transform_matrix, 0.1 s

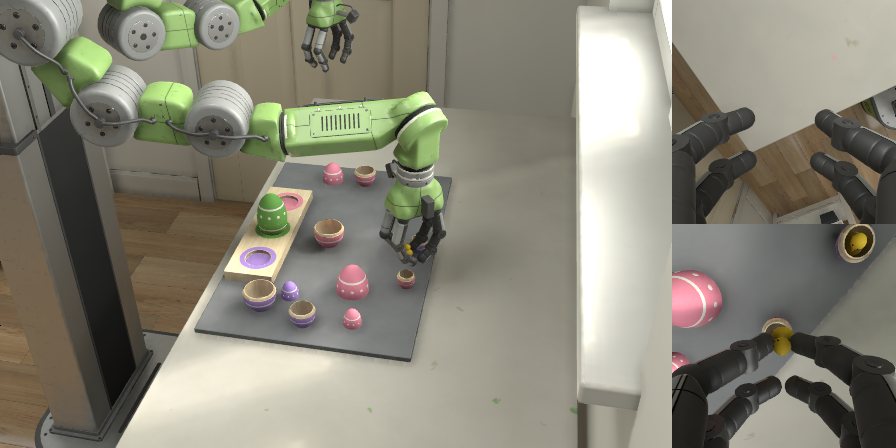R 637 -100 89, -1 1 -100, 78 62 0, 9, tips 19 -13 147, 18 12 146, -18 8 145, -18 -10 145. L 341 513 156, 0 0 -100, -49 -87 0, 43, tips 18 30 147, 18 -29 146, -18 -29 146, -18 29 146. Base. Camera 800 -1234 946, -21 79 -57, 97 23 -3
right matrix: -0.623 0.783 -0.009 0.637 0.782 0.623 0.008 -0.100 0.012 -0.002 -1.000 0.089; gripper: 0.009; thumb: 0.019 -0.013 0.147; index: 0.018 0.012 0.146; middle: -0.018 0.008 0.145; ring: -0.018 -0.010 0.145
left matrix: 0.872 -0.489 0.002 0.341 -0.489 -0.872 0.000 0.513 0.002 -0.001 -1.000 0.156; gripper: 0.043; thumb: 0.018 0.030 0.147; index: 0.018 -0.029 0.146; middle: -0.018 -0.029 0.146; ring: -0.018 0.029 0.146
base: 0.000 0.000 0.000

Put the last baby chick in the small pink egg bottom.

right matrix: -0.725 0.688 -0.002 0.646 0.688 0.725 0.005 -0.115 0.004 0.002 -1.000 0.089; gripper: 0.000; thumb: 0.019 -0.011 0.146; index: 0.018 0.008 0.145
left matrix: 0.872 -0.489 0.001 0.342 -0.489 -0.872 -0.001 0.514 0.001 0.000 -1.000 0.156; gripper: 0.044; index: 0.018 -0.030 0.147; middle: -0.018 -0.030 0.147; ring: -0.018 0.030 0.147
